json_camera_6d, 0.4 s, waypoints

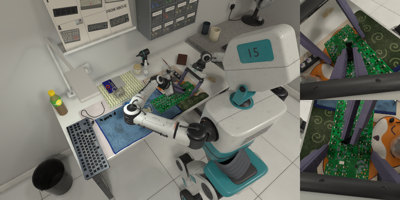R 246 -75 1343, -41 77 49, -57 -64 52, 119. L 216 -64 1313, 69 20 70, 14 91 -40, 16. Base. Camera 1021, -1 -62 -78
{"right": {"position": [0.246, -0.075, 1.343], "rotation": [-0.711, 0.069, -0.700, -0.572, -0.637, 0.517], "gripper": 0.119}, "left": {"position": [0.216, -0.064, 1.313], "rotation": [0.710, -0.371, -0.598, 0.141, 0.907, -0.396], "gripper": 0.016}, "base": [0.000, 0.000, 0.000]}

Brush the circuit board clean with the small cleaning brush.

{"right": {"position": [0.246, -0.075, 1.343], "rotation": [-0.712, 0.069, -0.699, -0.571, -0.638, 0.517], "gripper": 0.113}, "left": {"position": [0.217, -0.055, 1.310], "rotation": [0.711, -0.376, -0.595, 0.139, 0.904, -0.405], "gripper": 0.008}, "base": [0.000, 0.000, 0.000]}
